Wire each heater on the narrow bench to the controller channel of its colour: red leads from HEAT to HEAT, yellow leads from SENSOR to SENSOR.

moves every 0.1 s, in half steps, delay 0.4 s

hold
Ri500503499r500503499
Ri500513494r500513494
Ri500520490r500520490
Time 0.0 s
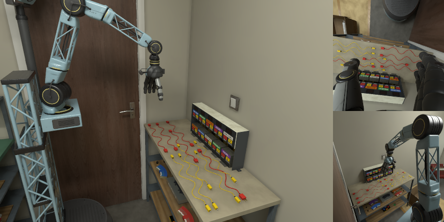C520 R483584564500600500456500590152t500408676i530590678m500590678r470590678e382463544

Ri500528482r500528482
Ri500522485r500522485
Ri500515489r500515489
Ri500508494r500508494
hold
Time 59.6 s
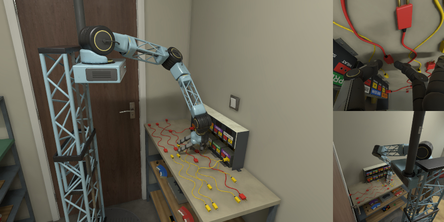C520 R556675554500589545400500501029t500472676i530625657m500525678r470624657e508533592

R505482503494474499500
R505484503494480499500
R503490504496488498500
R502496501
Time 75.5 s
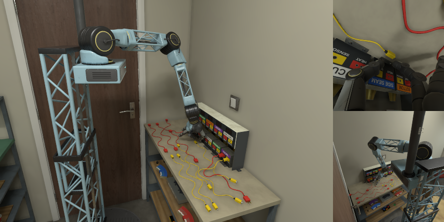C520 R559674589524589539415500553022t500476676i530625657m500521678r470625657e505510600

R484508492498502499500
R474508489m500502502
R467508485e482510517
R466504487
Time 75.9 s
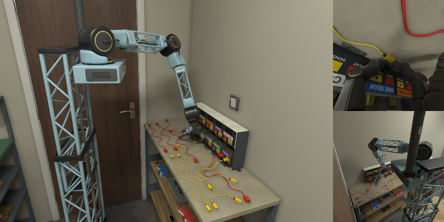C520 R559677589524589539415499553021t500476676i530625657m500520677r470625657e505513599

R466502487m500500501
R472502489
R478500491m500499500
R488494496m500499499
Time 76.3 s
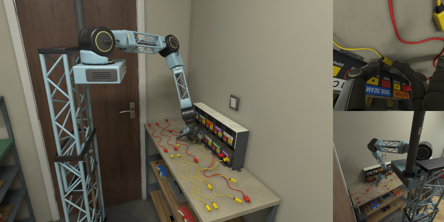C520 R552678587524589538416500554023t500476676i530625657m500522679r470625657e502515602

R496490498500498500500
R503490499500494500500
R503490499500488500500
R503490499499480502500
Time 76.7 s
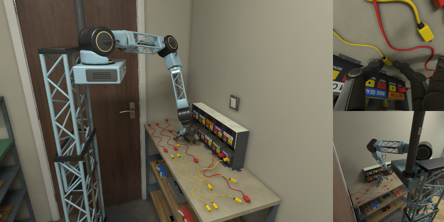C520 R548678585525589538416500554022t500476676i530625657m500522679r470625657e501515604

R503490499497472501500
R504488497497468501500
R504488497496466503500
R504490497496466503500
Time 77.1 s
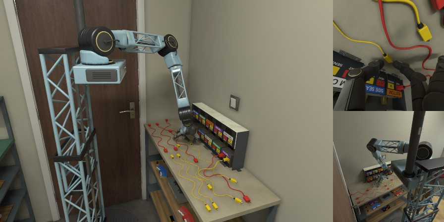C520 R548676585521589540411500546022t500476676i530625657m500521678r470625657e501513603

R503490499497466501500
R503490499497466501500
R504490497497466501500e492508507
R503490499497466501500e492510507
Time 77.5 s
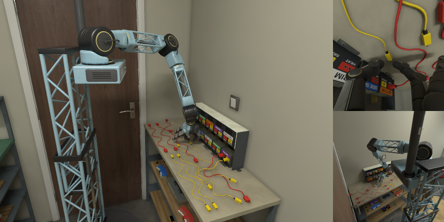C520 R549674585510591541403500523022t500476676i530625657m500521678r470625657e502513603

R503490499496466500500
R505488498496466500500
R502490496497468501500
R501490498498472499500
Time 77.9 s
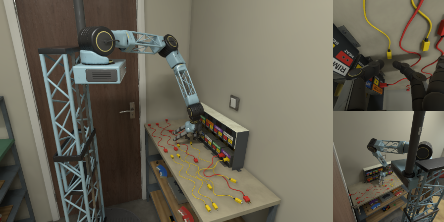C520 R549672584500591541400500500022t500476676i530625657m500521678r470625657e501514603

R502490496498478499500
R502494496500486500500
R500500496500494500500
hold
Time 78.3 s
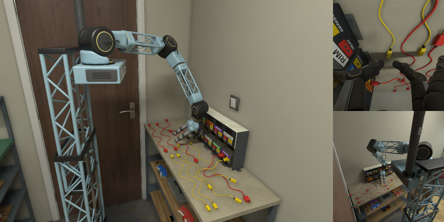C520 R549670584490592537403500475022t500476676i530625657m500521678r470625657e500516604

R501502498
R500502500
hold
hold
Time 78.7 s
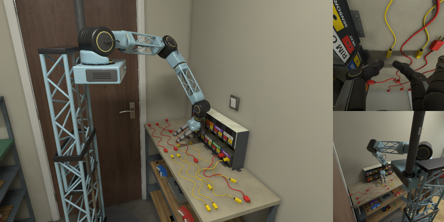C520 R549669583487593535406500466022t500476676i530625657m500521678r470625657e500516604

hold
R497514496500502500500
R497528494500506500500
R497534494500508500500
R497532496500508500500
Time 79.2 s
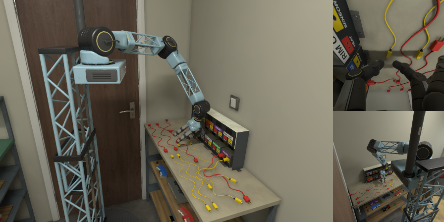C520 R549669583488593536406500467022t500476676i530625657m500521678r470625657e500516604

R499528497500506500500
R501522498500506500500
R500512500
R500506500
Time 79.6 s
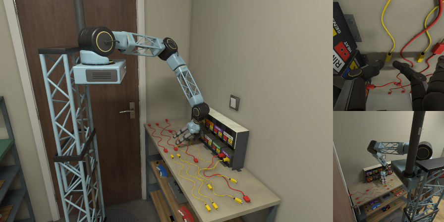C520 R549674582489593536405500470022t500476676i530625657m500521678r470625657e501520603

hold
hold
Rt500502500m500498500
Rt500505500m500494500
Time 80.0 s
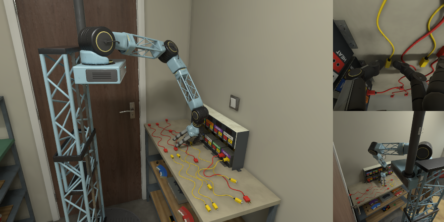C520 R549679582490593536403500474022t500476676i530625657m500521678r470625657e502523602

R498504499t500505500
Rt500506500m500494500
Rt500503499i500499501m500496498
Rt500511496i500496504m500483493r500495504
Rt500520491i500493506m500471485r500493506
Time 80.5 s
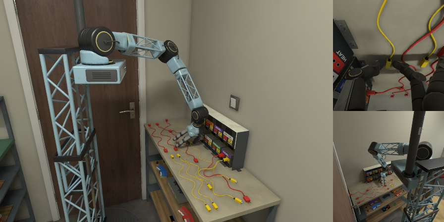C520 R549679582490593536403500474019t500478676i530625656m500520678r470625657e502523602

Rt500526488i500492507m500464480r500493506
Rt500526487r500492506
Rt500525488i500493506r500492506
Rt500524488i500492506m500466481r500492506
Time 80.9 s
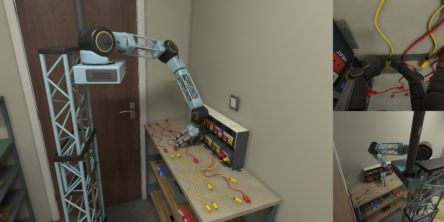C520 R549679582490593536403500474010t500481676i530625656m500514677r470624657e502523602

Rt500523489i500492507m500467482r500492505
R499504502r500492505
Rr500492505
Ri500492507r500492505
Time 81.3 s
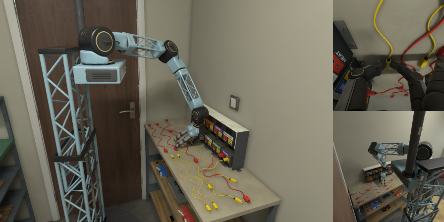C520 R549679582489593536403499474007t500483675i530623658m500513677r470613666e502523602

Ri500491507m500468482r500492504
Ri500490508m500468483r500495502
R501506503i500488509r500497501
Ri500506495r500514492
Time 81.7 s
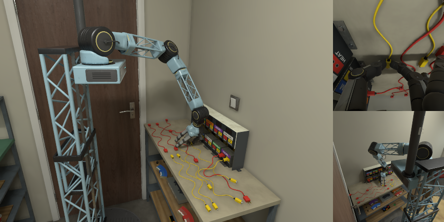C520 R549679582489593535403498474007t500483675i530622660m500513677r470604672e502523602

Ri500510491r500515491
Rr500515491
Rt500522490i500509491r500514490
Ri500501499r500513490
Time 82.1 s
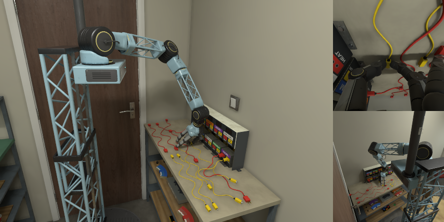C520 R549679582488593535404497474007t500483675i530618663m500513677r470598675e502523602

Ri500497503r500511490
Ri500496504r500507494
hold
hold
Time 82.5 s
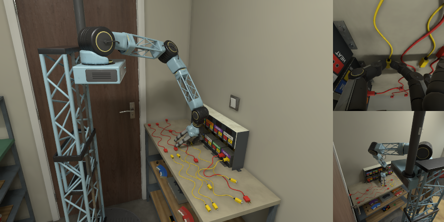C520 R549679582490593536403499474007t500483675i530628653m500513677r470617663e502523602

hold
R499496502e495500504
R497488501e494494506
R490476497501506498500e492476511
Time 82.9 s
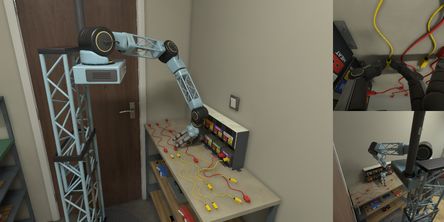C520 R549679582490593536403500474007t500483675i530626656m500513677r470627655e502523602

R480466491501512498500
R469466490500520500500
R463474489499528502500
R458482489500538500500
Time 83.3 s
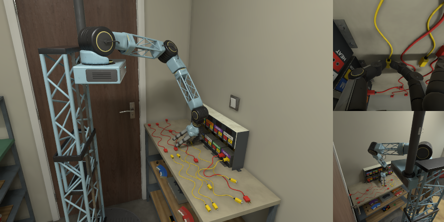C520 R548677582490593536403500474007t500483675i530625657m500513677r470626655e501521603

R457486486500544500500
R456488486499548502500e491472513
R460488490500550500500e487474511
R476488499500550500500e492470507
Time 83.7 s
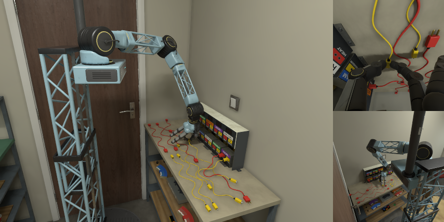C520 R542671580496593537401500489007t500483675i530625657m500513677r470626655e499515605

R497486505500550500500e496466503
R520488513500550500500e496464503
R532494517499550502500e502470496
R538496518499550502500
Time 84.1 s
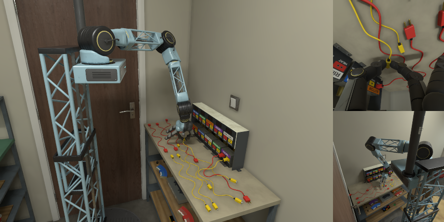C520 R533668577511593536404500529007t500483675i530625657m500513677r470626655e496506608

R541496517500550500500
R541500517500550500500
R541502517500546500500
R542502520500538500500
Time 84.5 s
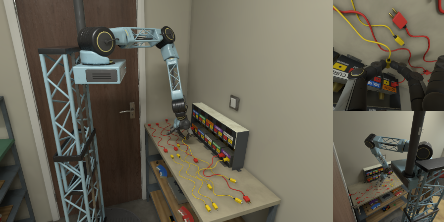C520 R537666580522593530419500559007t500483675i530625657m500513677r470626655e496501608

R539504516498528499500
R532506512498518499500
R523508508500510500500
R514506503
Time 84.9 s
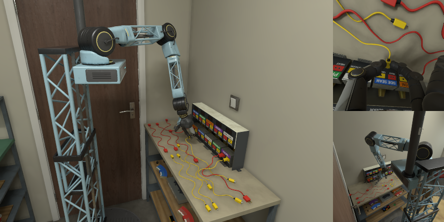C520 R546666583531593520446499584007t500483675i530625657m500513677r470626655e498496606

R508502502501502498500
R504500502
hold
hold
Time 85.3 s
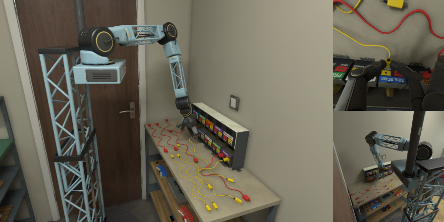C520 R553668586534593515460500592007t500483675i530625657m500513677r470626655e500495604

R501500498
hold
hold
R512500504500498500500
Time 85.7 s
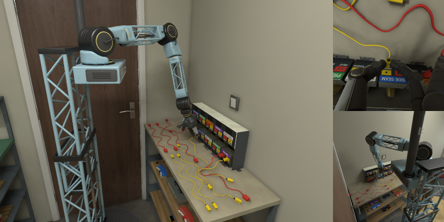C520 R554668587535593515461500592007t500483675i530625657m500513677r470626655e500496604

R524500506
R528502506500498500500
R526500507
R521500507
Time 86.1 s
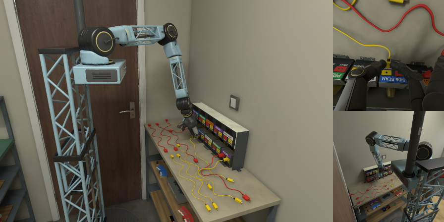C520 R554668587535593515461500592007t500483675i530625657m500513677r470626655e500496604

R519500508
R517500507
R518500505
R521502507
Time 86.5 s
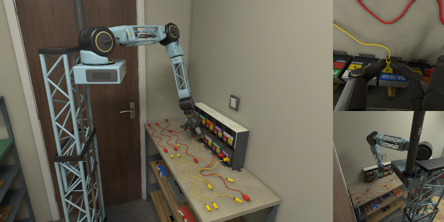C520 R560668588534593515460500592007t500483675i530625657m500513677r470626655e503496601

R527504510
R527504510
R527504510
hold
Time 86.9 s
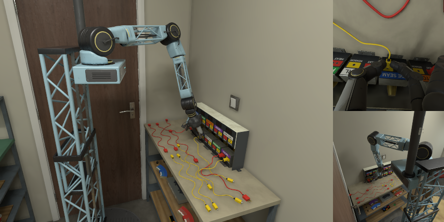C520 R562668589534593515460500591007t500483675i530625657m500513677r470626655e505496599

hold
R513504505
R506502501
R500502500
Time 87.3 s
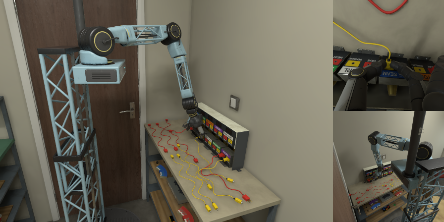C520 R564668590534593515460500591007t500483675i530625657m500513677r470626655e506496598

R496502498
R495500497
R495500497
hold
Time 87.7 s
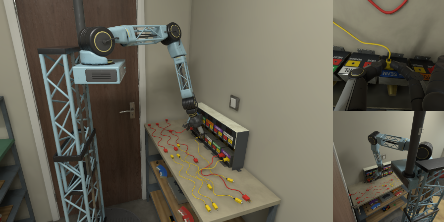C520 R563668589534593515460500592007t500483675i530625657m500513677r470626655e506496598

R496500495
hold
hold
Rt500490500i500502498m500506499
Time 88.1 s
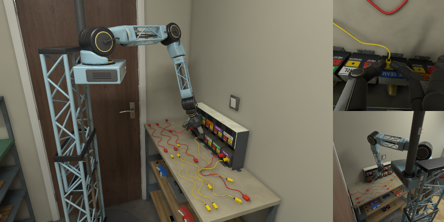C520 R563668590535593515460500592007t500483675i530625657m500513677r470626655e505496600

Rt500487499
Rm500507499
Rt500491499i500503497m500508499
Rt500500501m500505501
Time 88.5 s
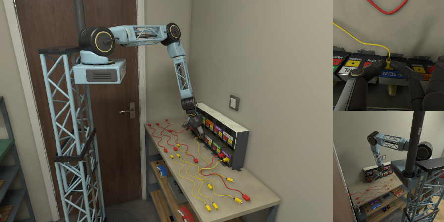C520 R563668590535593515460500591007t500483675i530625657m500513677r470626655e505496600

R500500500t500503501m500502502
Rt500505501i500502498m500499502
hold
hold
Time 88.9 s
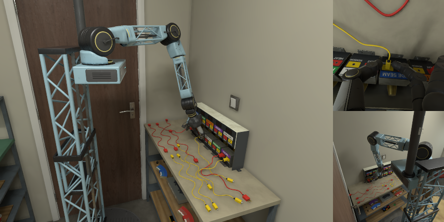C520 R562668589534593515460500592027t500471674i530625657m500521676r470626655e505496600

hold
hold
R493490496t500498501i500499500m500504501r500498501
R483482493t500497501
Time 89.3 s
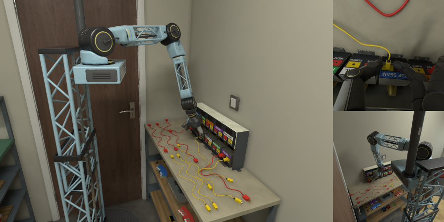C520 R562668589534593515460500592023t500475675i530626656m500521678r470626655e504496600

R472474489500504500500i500501499r500499501
R463470485500512500500t500498500i500505496m500502500
R459470483500520500500i500505496
R457474479500528500500i500502498
R454480480500538500500
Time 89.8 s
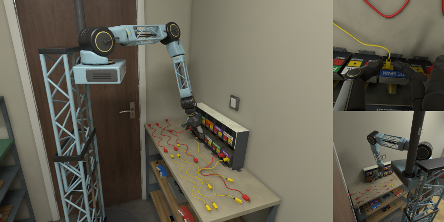C520 R560666588535593515460500592027t500474676i530621660m500524678r470624657e502493601

R453484477499546502500
R451490476497550501500i500502498
R453492477498552499500
R453494477500552500500
